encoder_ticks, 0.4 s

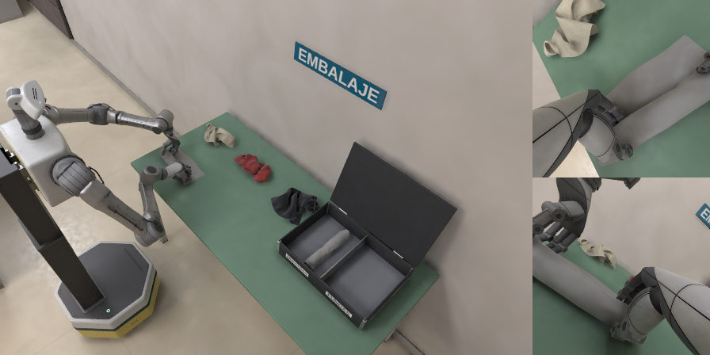R joints 20 30 -62 104 -31 -71 84, 586 -110 28, 42 -3 -91, 90 -6 42, 34, tips 14 22 134, 25 71 136, 6 74 136, -11 68 132. L joints 51 25 -58 83 57 -91 55, 609 81 34, -61 4 -79, -79 5 61, 33, tips 14 -24 135, 25 -74 136, 6 -73 136, -11 -67 132. Torso joints 792. Base. Camera -89 -1423 1603, 47 47 -75, 73 -69 2
2271,2384,1344,3236,1695,1246,2999,34,14,22,134,25,71,136,6,74,136,-11,68,132,2633,2337,1386,2992,2693,1018,2674,33,14,-24,135,25,-74,136,6,-73,136,-11,-67,132,792,0,0,2048

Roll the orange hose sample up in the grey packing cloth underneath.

2284,2382,1354,3247,1760,1228,2966,18,17,49,128,23,57,132,6,65,133,-11,64,131,2630,2343,1385,3012,2683,1015,2685,47,14,-22,134,25,-80,135,7,-80,135,-12,-80,132,792,0,0,2048
